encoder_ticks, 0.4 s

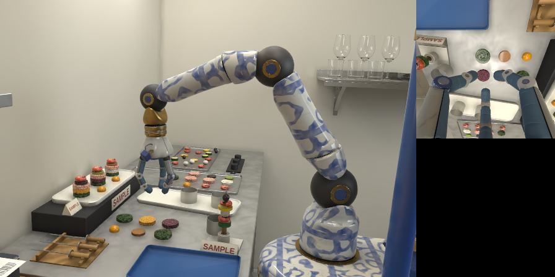R joints -10 24 -16 90 5 70 22, 525 -27 150, -6 -3 -100, 87 -49 -4, 33, tips 0 -25 147, 21 12 147, -21 12 147. Torso joints 504. Base. Camera 219 947 498, 17 -97 -20, -98 -18 4
1937,2327,1863,3072,2106,2840,2303,33,0,-25,147,21,12,147,-21,12,147,504,0,0,2048

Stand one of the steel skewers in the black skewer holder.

1896,2436,1843,2950,2150,2855,2527,34,0,-25,147,22,13,147,-22,13,147,504,0,0,2048
